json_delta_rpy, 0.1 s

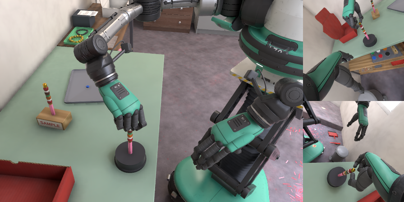R 549 -160 156, 0 0 -100, -12 99 0, 9, tips 17 30 107, 18 63 108, 6 43 74, -10 40 66, -21 39 60. L 437 52 147, 1 -1 -100, -86 51 -1, 96, tips 15 12 123, 21 -106 124, 4 -106 125, -13 -107 122, -28 -104 102. Camera 829 191 617, -55 -54 -64, -72 69 5

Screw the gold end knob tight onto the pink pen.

{}
